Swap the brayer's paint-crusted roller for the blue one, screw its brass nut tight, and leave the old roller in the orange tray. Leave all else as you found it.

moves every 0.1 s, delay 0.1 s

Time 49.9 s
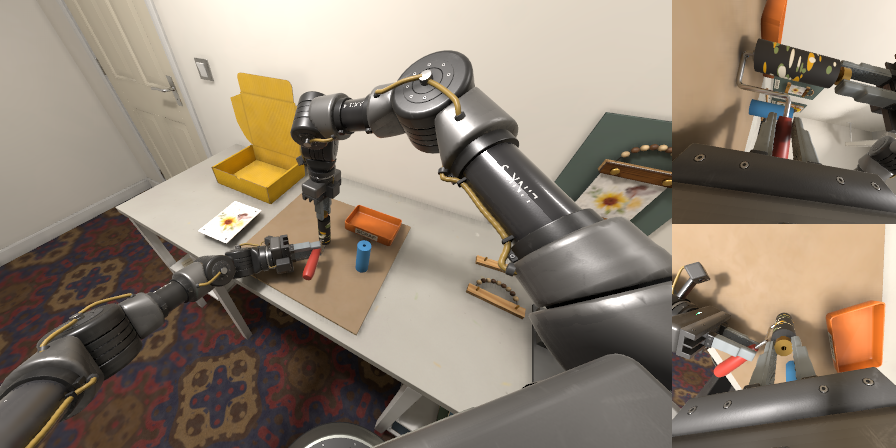C545 R495619379500600500549500587022e538530337 L493634360598500521500400500022e404605286 E484544

R500498501500439500500e500498499
R500498500500440500500e501497499
R500498500500441500500e501500500
R500497500500450500500
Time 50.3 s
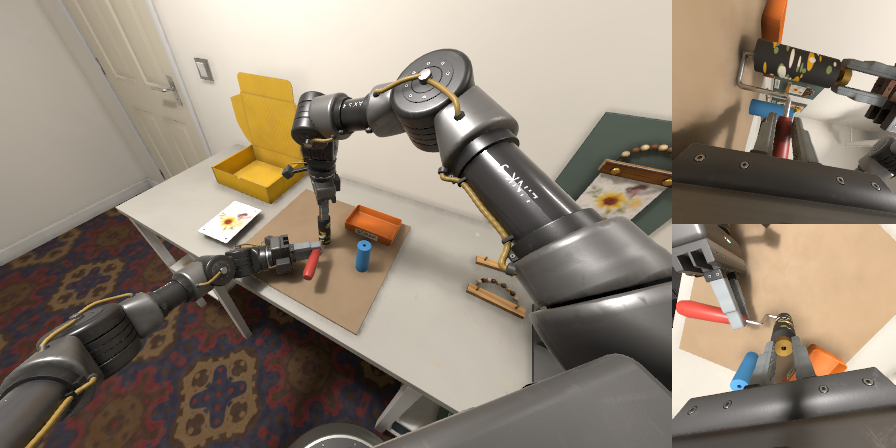C545 R495619379500600500468500595022e538530336 L493634360598500521500400500022e404606286 E484544

R500500500500462500500
R500500499500478500500
R500500499
hold
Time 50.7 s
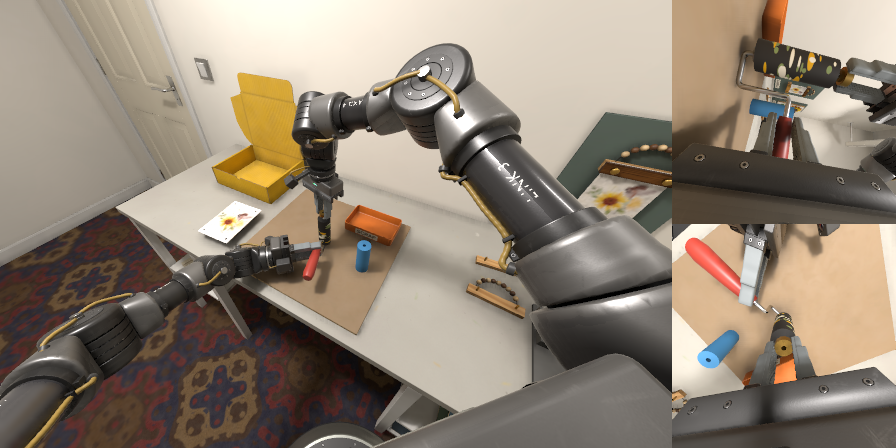C545 R495618379500600500429500571022e538528336 L493634360598500521500400500022e404605286 E484544

R500500500500500500500
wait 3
R501492499
R501486499500502500500
R502486500500506500500
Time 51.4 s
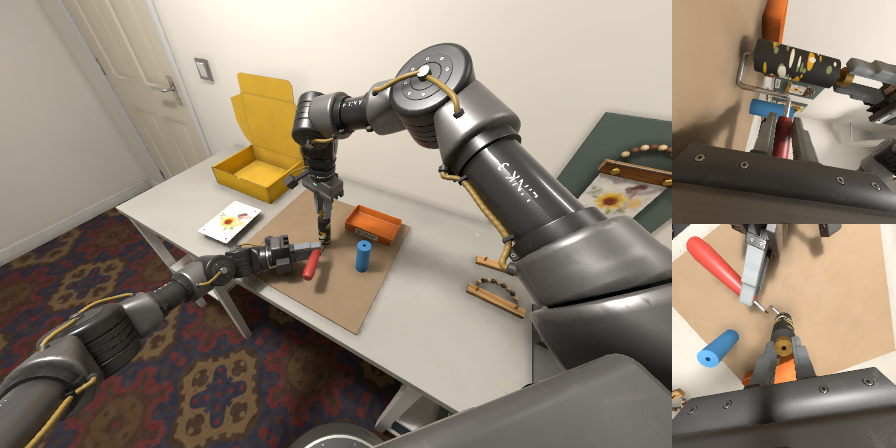C545 R495618379500600500429500571022e538528336 L493634360598500521500400500022e404605286 E484544

R504492500500511500500
R508498501500516500500
R511501501500519500500
R512504501500521500500
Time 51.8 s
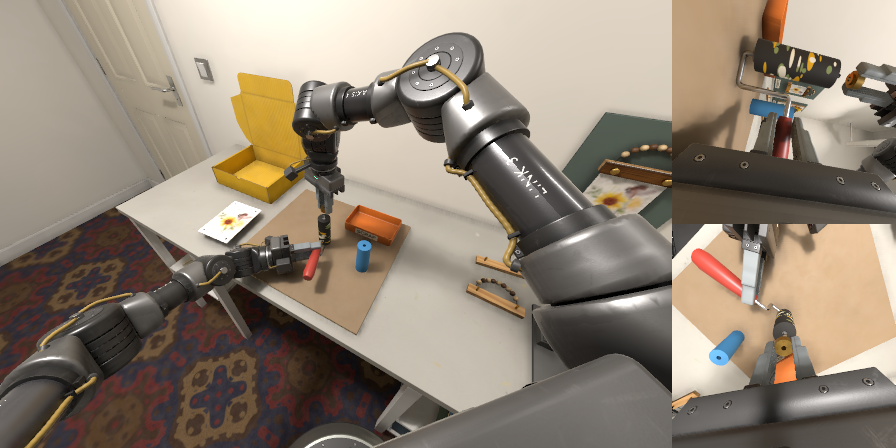C545 R497614379500600500440500580022e540526336 L493634360598500521500400500022e404605286 E484544

R511505500500521500500
R510506500500521500500
R509506500500520500500
R510507500500520500500
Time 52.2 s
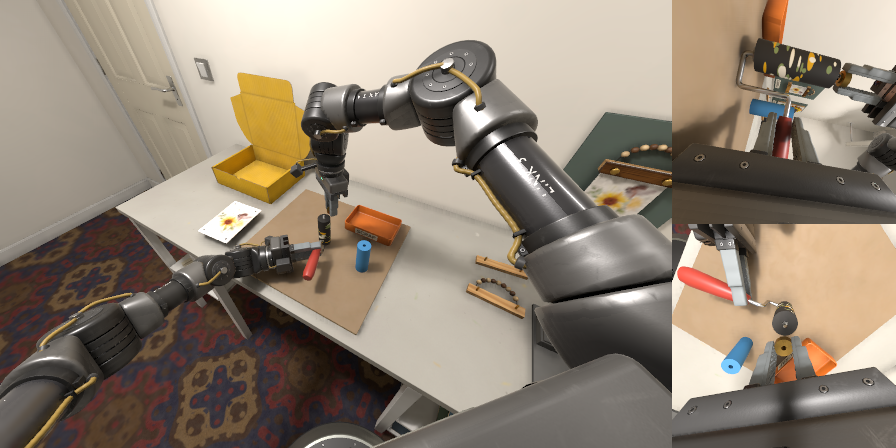C545 R501616380500600500465500594022e544528338 L493634360598500521500400500022e404605286 E484544

R509508500500520500500
R510508501500521500500
R509508501500521500500
R509508500500521500500
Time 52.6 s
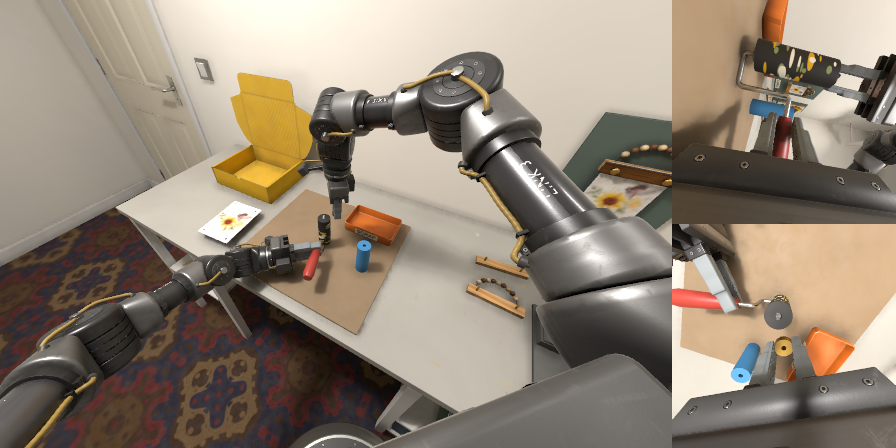C545 R505619380500600500493500600022e548531339 L493634360598500521500400500022e404605286 E484544

R508508500500520500500
R508508500500520500500
R508509500500520500500
R508509500500520500500
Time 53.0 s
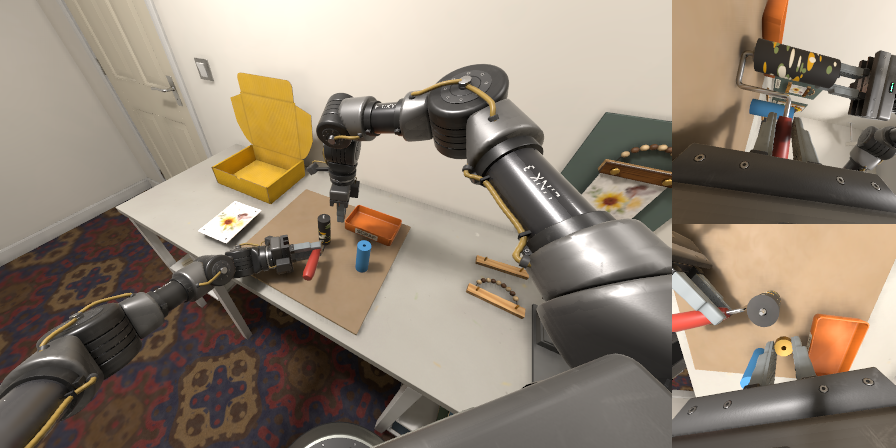C545 R508623380500600500522500598022e552535341 L493634360598500521500400500022e404605286 E484544

R508509500500521500500
R508509500500521500500
R507509501500520500500e506504501
R506509501500520500500
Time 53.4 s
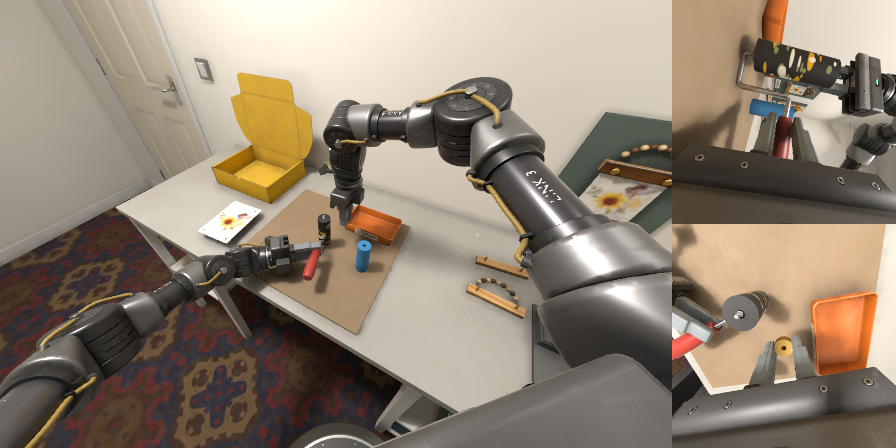C545 R512626380500600500549500587022e556539342 L493634360598500521500400500022e404605286 E484544

R506509500500520500500
R507510500500520500500
R507511500500520500500
R506510500500520500500
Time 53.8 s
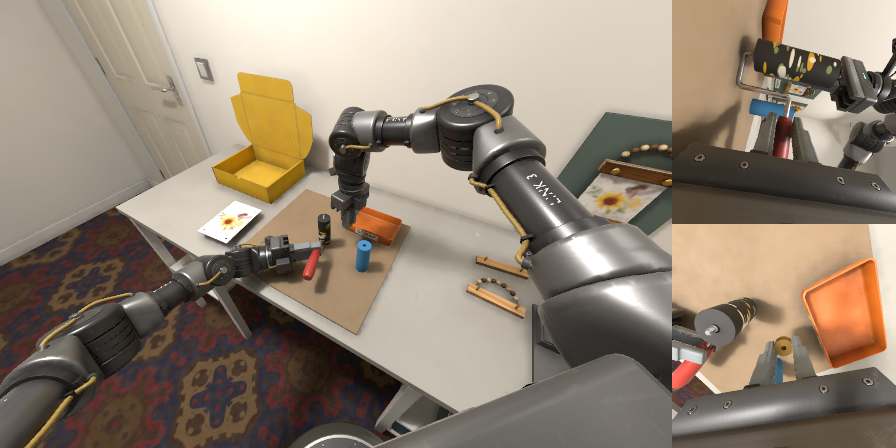C545 R514630380500600500572500570022e558541342 L493634360598500521500400500022e404605286 E484544

R505510500500521500500
R505511500500521500500
R505511500501521500500
R505511500501520500500
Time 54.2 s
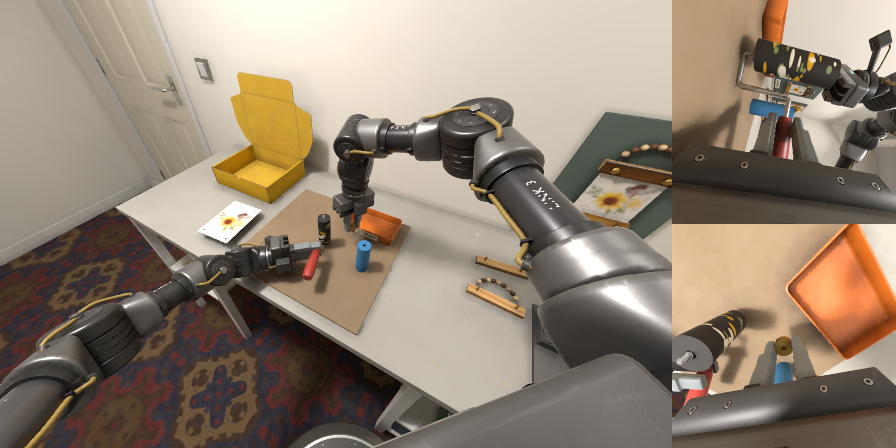C545 R516635380500600500589500546022e560546343 L493634360598500521500400500022e404605286 E484544

R504510500500520500500e501502500
R504511500500520500500e500502500
R502511500500520500500
R502512500500521500500
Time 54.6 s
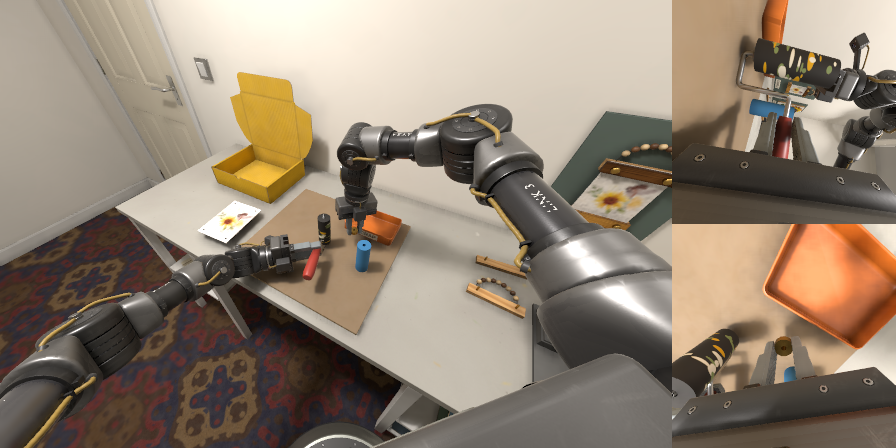C545 R518639381500600500598500519022e561548343 L493634360598500521500400500022e403605286 E484544

R502512500500521500500
R502511500500520500500
R502511500500518500500
R501509500500515500500
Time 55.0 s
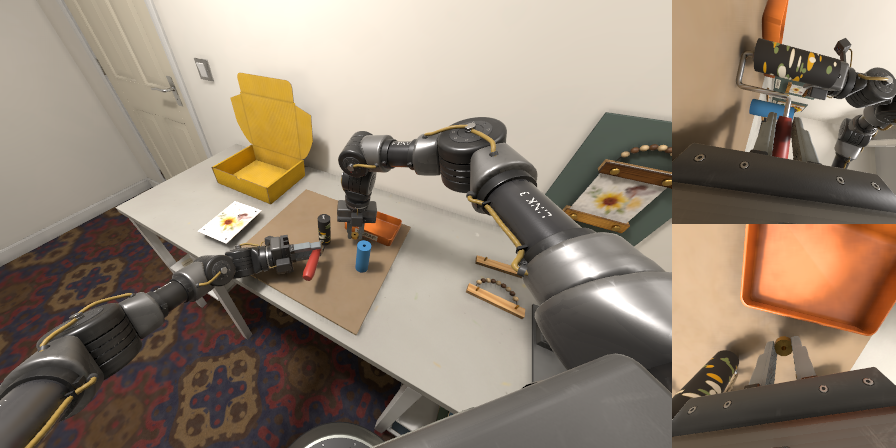C545 R519644381500600500600500490022e562553343 L493634360598500521500400500022e404605286 E484544

R501509499500511500500
R500510499500506500500
R500512499500502500522
R500508500
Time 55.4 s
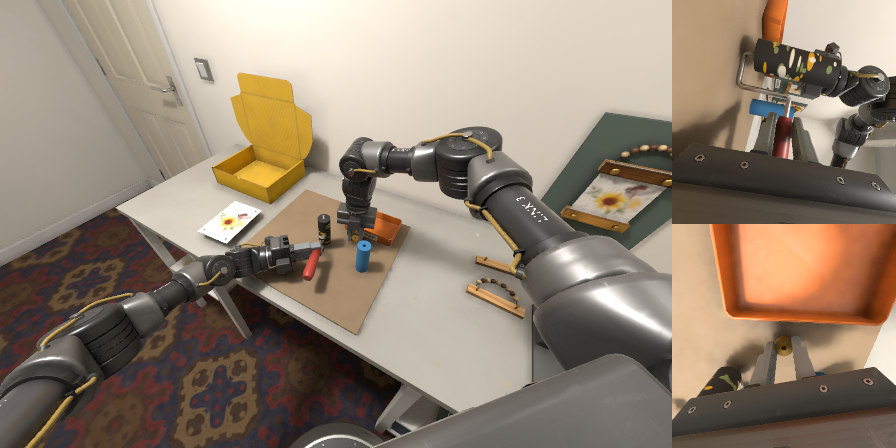C545 R519648381500600500597500474022e562557343 L493634360598500521500400500022e404605286 E484544

hold
R500500500
hold
hold
R500490500500500500514
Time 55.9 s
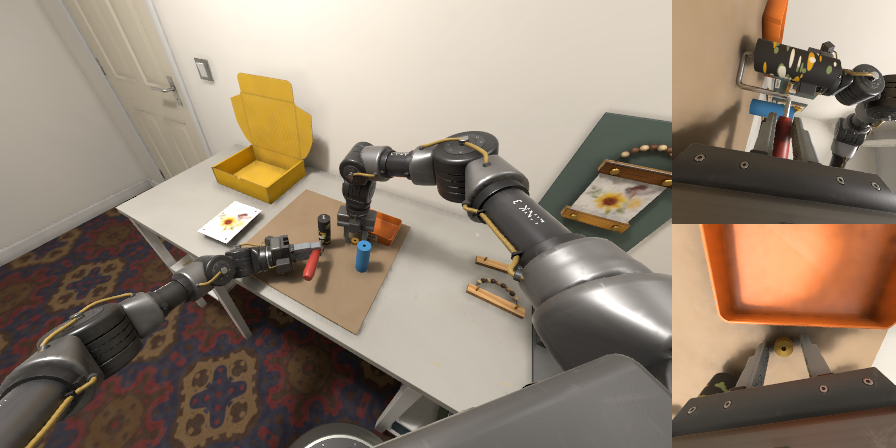C545 R519651381500600500597500474044e561558343 L493634360598500521500400500022e404605286 E484544

R499481500500498500500e501483500
R499474500500492500500e501473501
R499474499500486500500
R497471500500481500500
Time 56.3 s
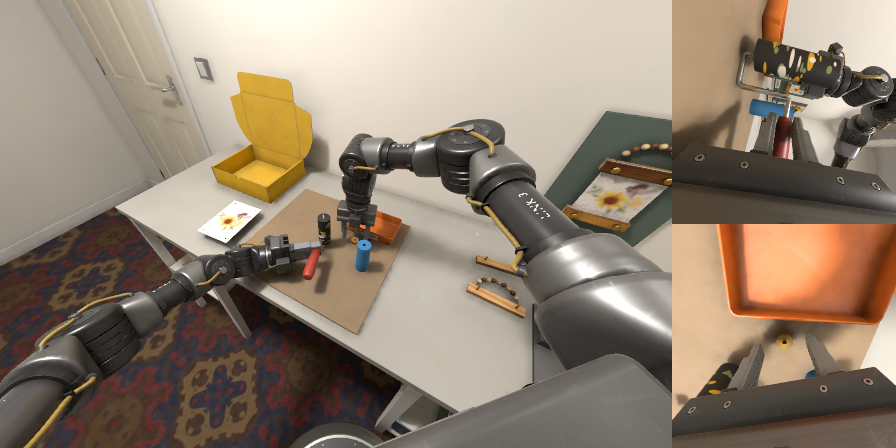C545 R519644381500600500598500478058e562552343 L493633360598500521500400500022e403605286 E484544

R497473499500480500500
R494472499500480500500
R492472499500480500500
R490472499500480500500
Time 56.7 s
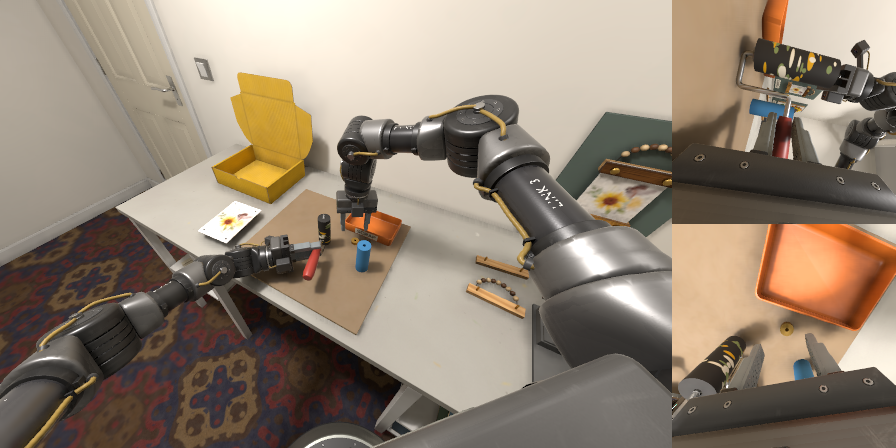C545 R518633381500600500600500505058e561543343 L493634360598500521500400500022e404605286 E484544

R489474499500480500500
R487475498500480500500
R485475498500480500500
R482477498500480499500
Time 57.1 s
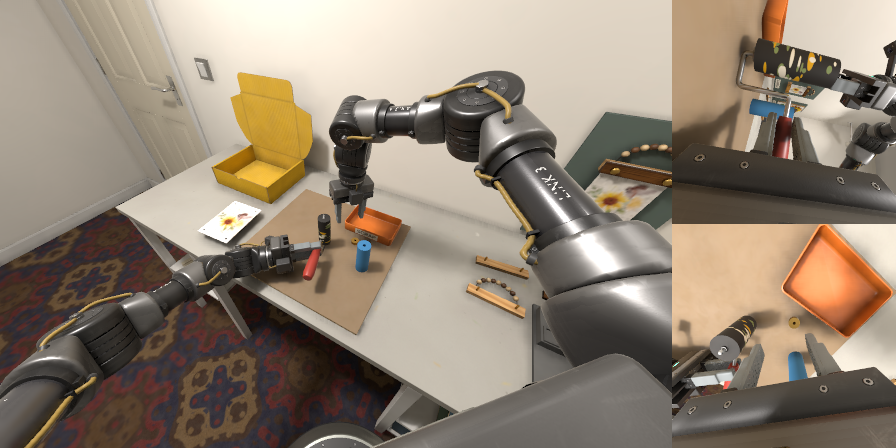C545 R513623380500600500595500533058e558535341 L493634360598500521500400500022e404605286 E484544

R480479499500480500500
R477482498500480500500
R477485498500480500500
R474491498500480500500
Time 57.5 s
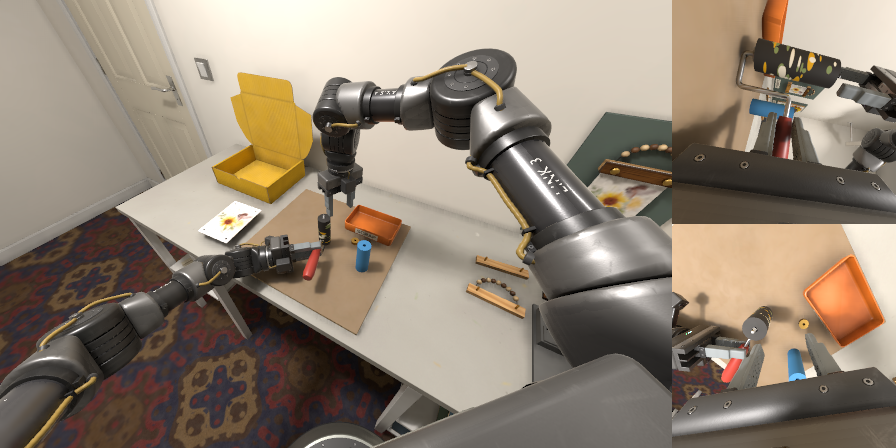C545 R506614380500600500582500558058e550529339 L493634360598500521500400500022e404605286 E484544

R475499498500481500500
R480508498500484500500
R489515499500487500500
R496522500500493500500
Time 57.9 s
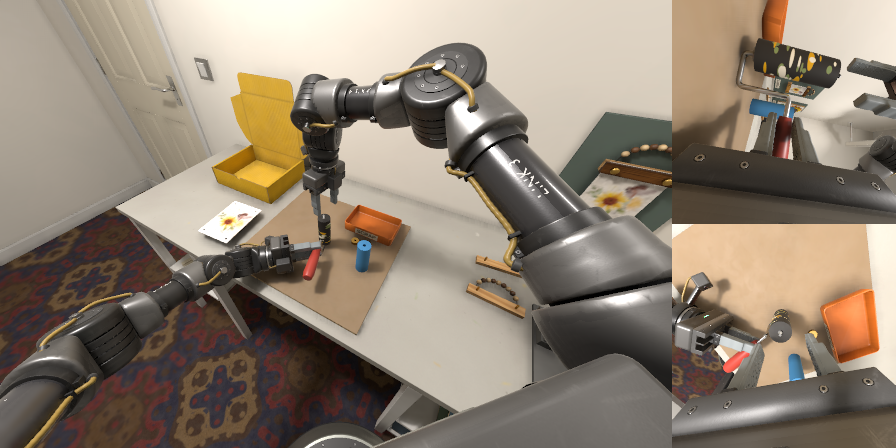C545 R496613379500600500564500577058e540529337 L493634360598500521500400500022e404605286 E484544

R499526500
R500525500500500500500
R500520500
R501512499
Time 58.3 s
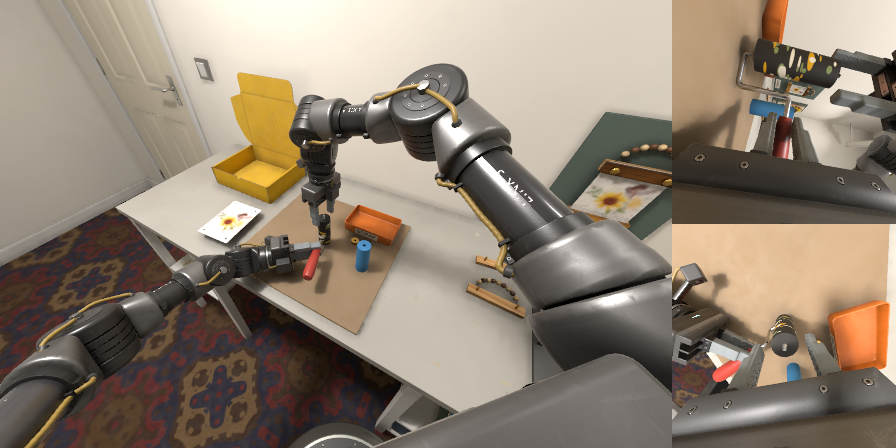C545 R494622379500600500559500581058e538534338 L493634360598500521500400500022e404605286 E484544

hold
hold
R500499500500500500460
R499499500500500500460
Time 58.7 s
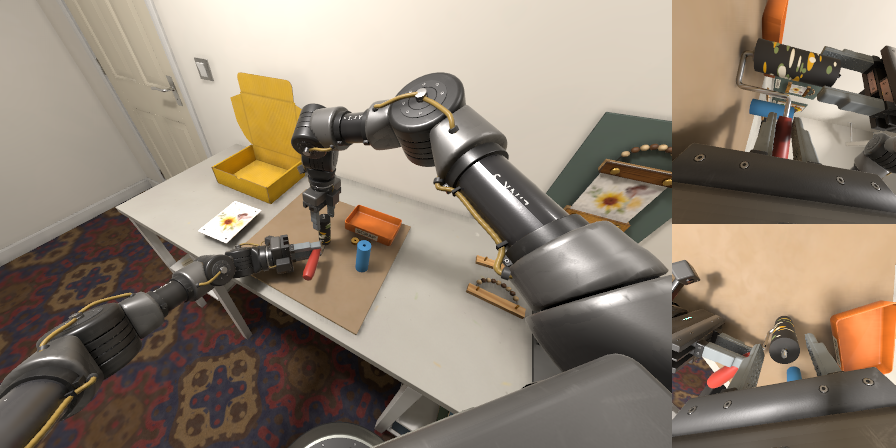C545 R495626379500600500559500581058e538536338 L493634360598500521500400500022e404605286 E484544

R499500500500500500460
hold
R501500500500500500460
R501500500500500500490
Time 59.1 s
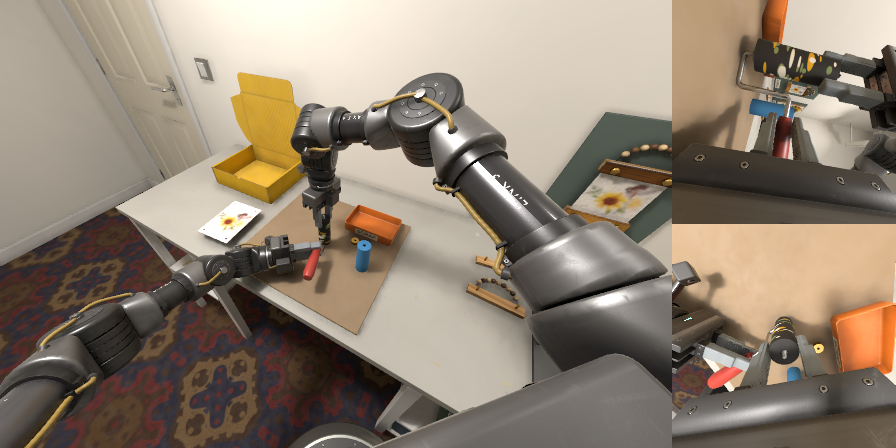C545 R495625379500600500559500581037e538537338 L493634360598500521500400500022e404605286 E484544

R501500500500500500490
R500500500500500500490
hold
hold
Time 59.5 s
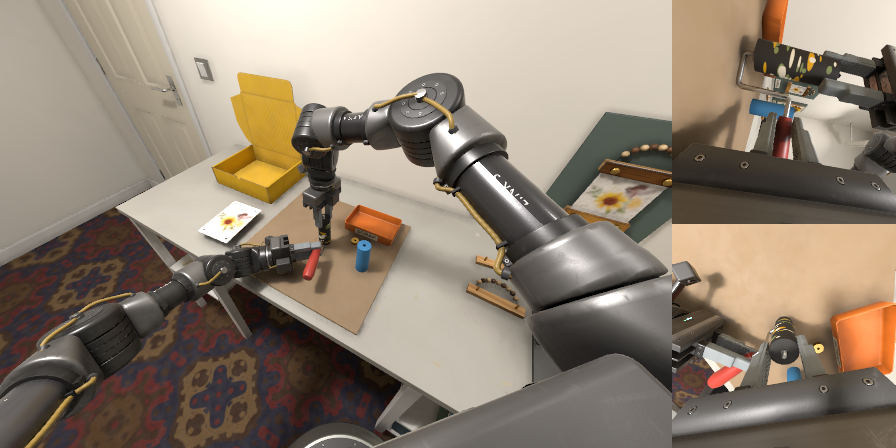C545 R495625379500600500559500581037e538537338 L493634360598500521500400500022e404605286 E484544

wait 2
R500489499
R500478499
R500465500
R500458500
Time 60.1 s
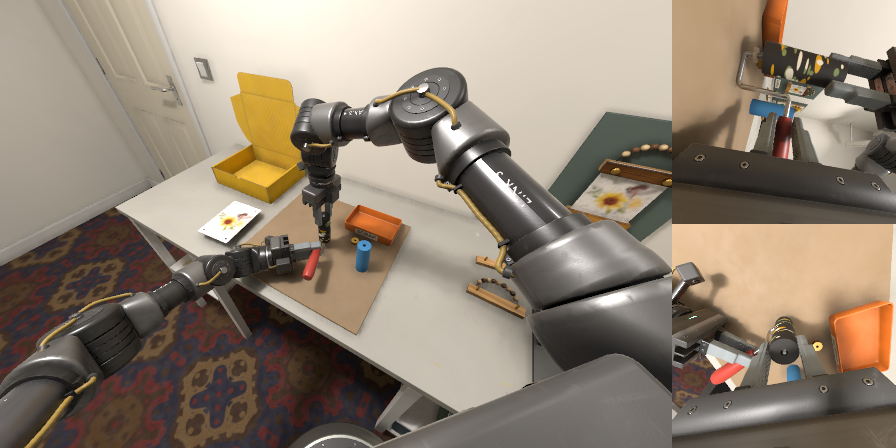C545 R495622379500600500559500581037e538534337 L493634360598500521500400500022e404605286 E484544

R500454500
R500455499
R501459500
R502464502501500501500
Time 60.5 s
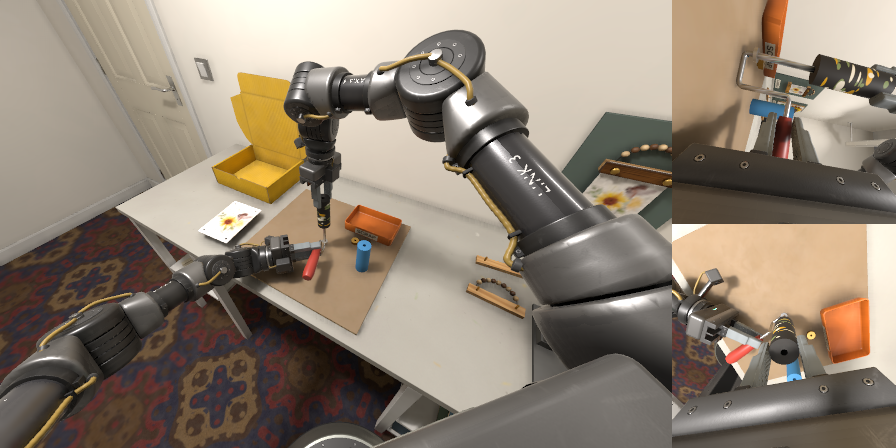C545 R495605379500600500559500581037e538524334 L493634360598500521500400500022e404605286 E484544

R509478505502500503500
R518491509504500506500
R530505515507500509500
R538514520509500513500
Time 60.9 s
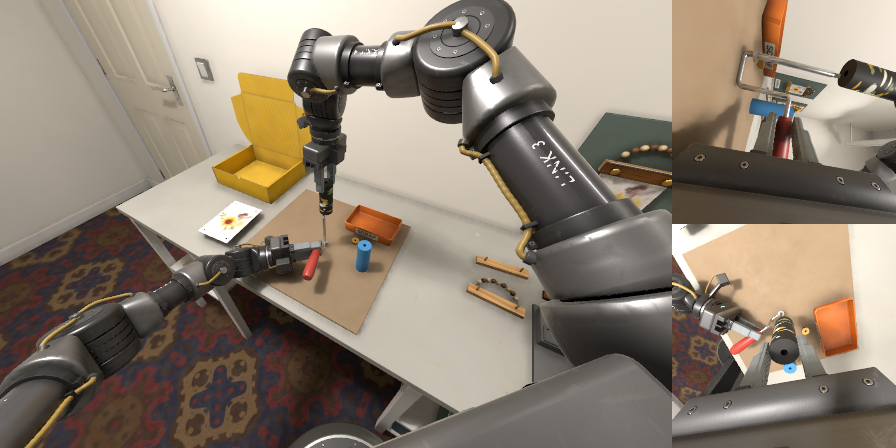C544 R498595381496600503559500581037e544517334 L493634360598500521500400500022e404605286 E484544

R543521522510500515500
R544524523510500516500
R543527522511499516500
R542528522511499515500
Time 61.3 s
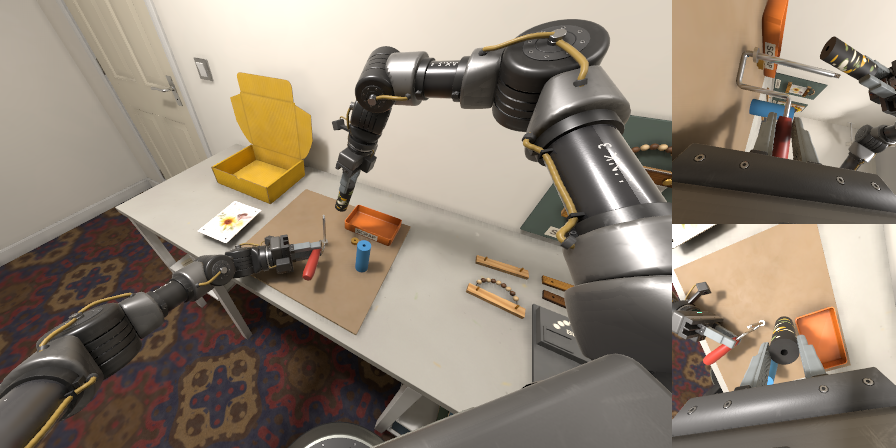C545 R514602389478596516559500581037e575524337 L493634360598500521500400500022e403605286 E484544

R539528520510500515500
R535527518509500513500
R526523513508500510500
R516517508506500507500
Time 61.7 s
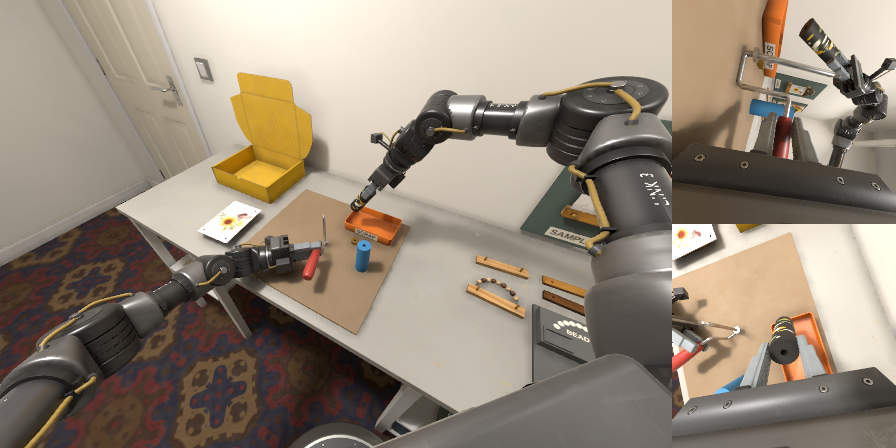C545 R530614397459587529558500581037e600538334 L493634360598500521500400500022e403605286 E484544

R506509503503500504500
hold
hold
hold
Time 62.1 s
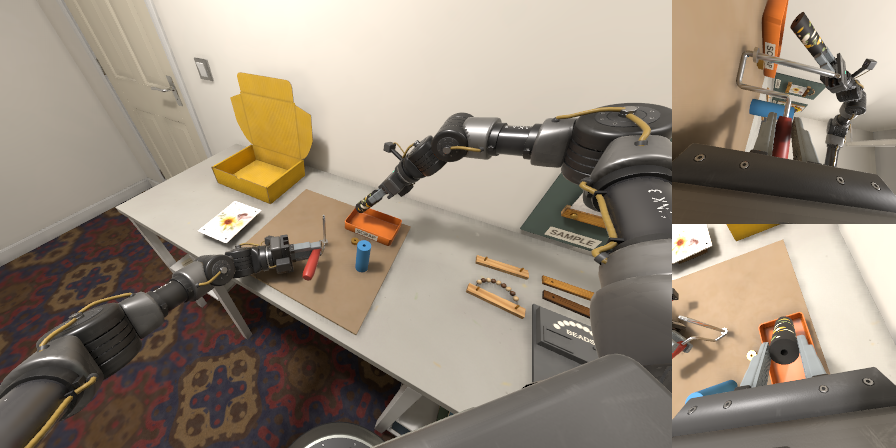C545 R534619400453582534558500581037e607543332 L493634360598500521500400500022e404605286 E484544

hold
R504504505
R507509510
R506517509
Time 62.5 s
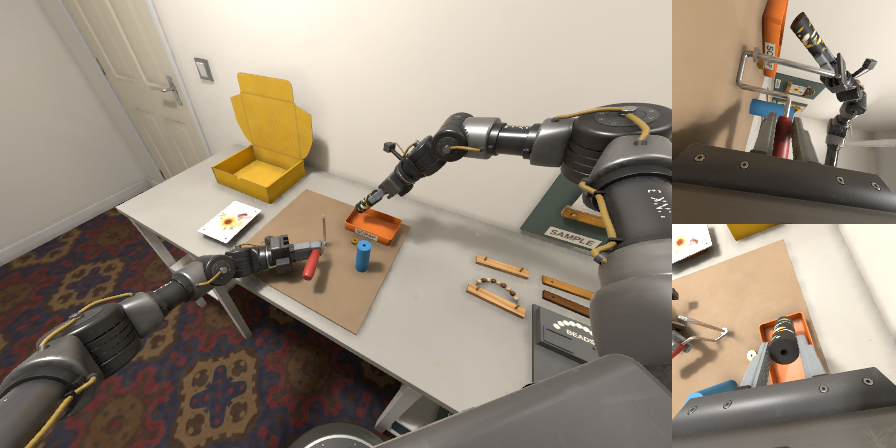C545 R534619400454582533558500581037e607544332 L493634360598500521500400500022e404605286 E484544

R503523504
R502524499
R504522496e501511500
R509518493e507507497
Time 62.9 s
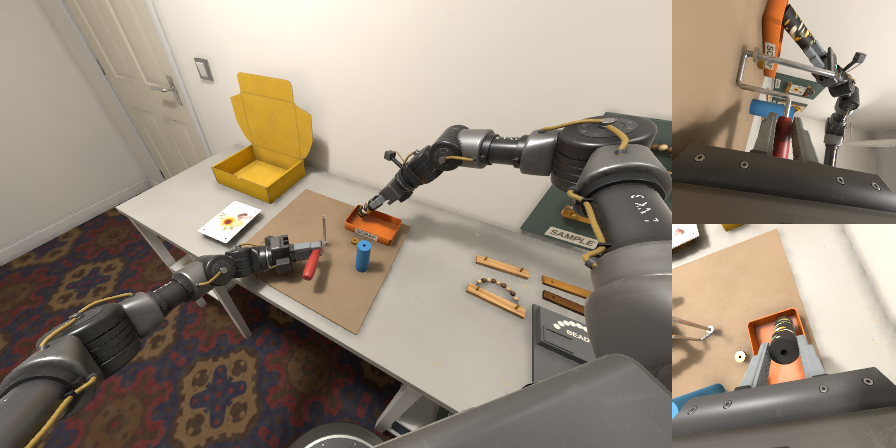C545 R536627402454582533558500581037e605548333 L493634360598500521500400500022e404605286 E484544

R514515490
R517518488
R517521488
R514522491
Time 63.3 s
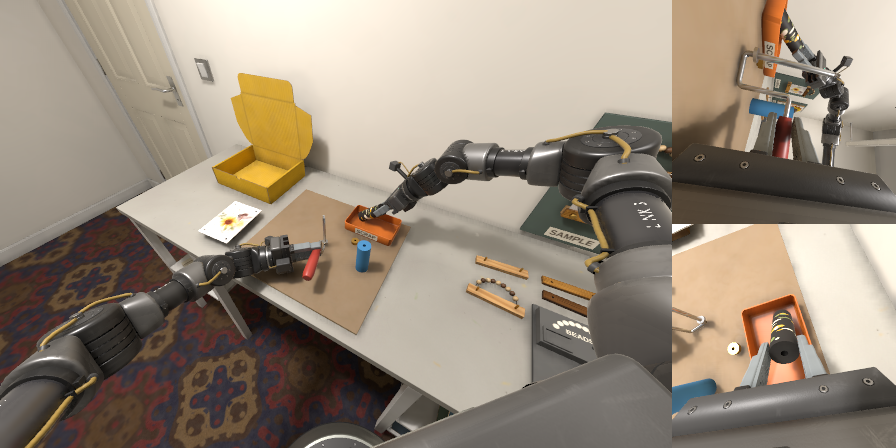C544 R541634400453581534558500581037e610552332 L493634360598500521500400500022e404605287 E484544

R512523492
R510524493
R507521495
R506519496499500499500
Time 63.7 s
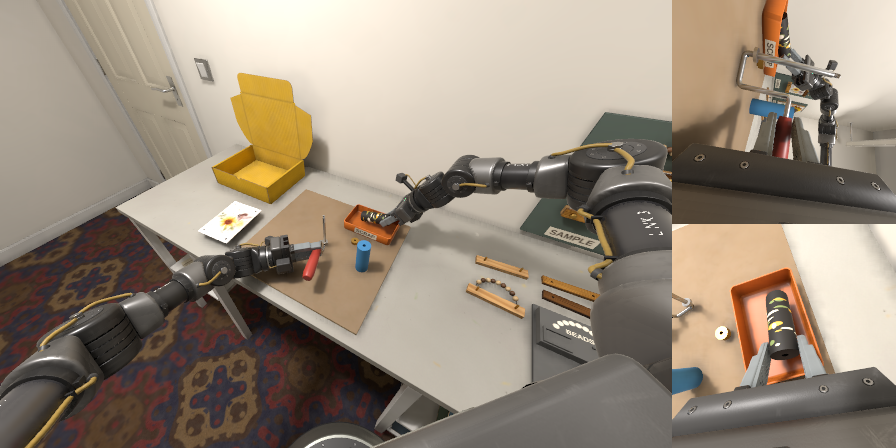C544 R545641396453581534558500581037e614556329 L493634360598500521500400500022e404605286 E484544

R504516497499500499510
R502511498
hold
hold
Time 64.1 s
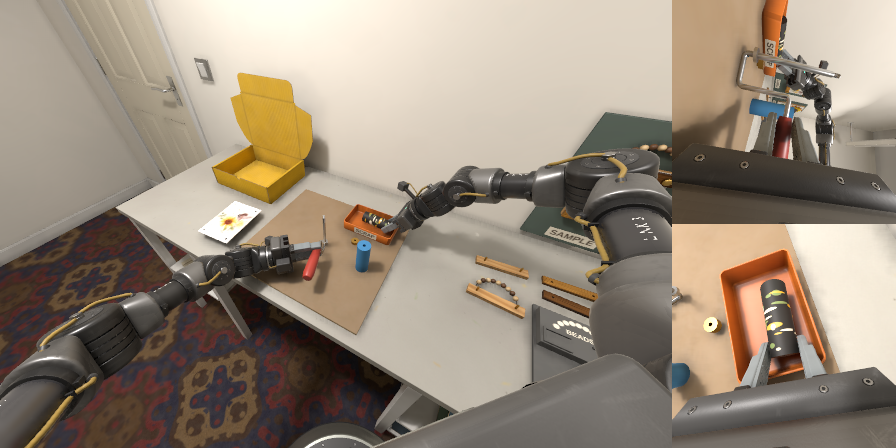C545 R547647395452581534558500581038e614559329 L493634360598500521500400500022e404605286 E484544

hold
hold
hold
hold
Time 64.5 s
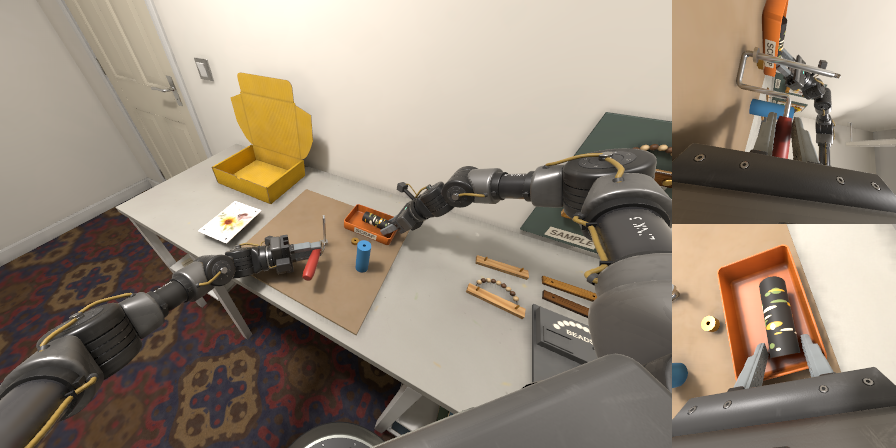C545 R547648395453582534558500581047e614559329 L493634360598500521500400500022e404605286 E484544

R502490498
R505479496500500500513
R506471493499500498500
R504470489497500495500
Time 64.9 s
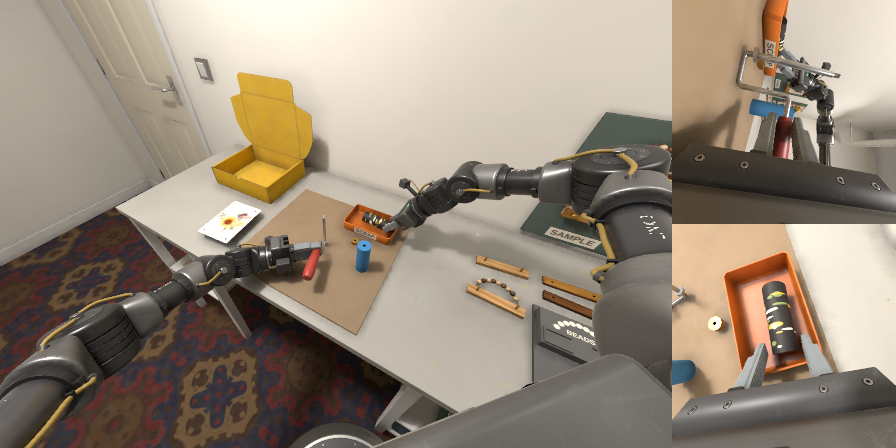C545 R548643394453582534558500581051e615557328 L493634360598500521500400500022e404605286 E484544

R495468480493500491500e493468503
R485467470491500488500
R476468462489500485500
R471471458488500484500
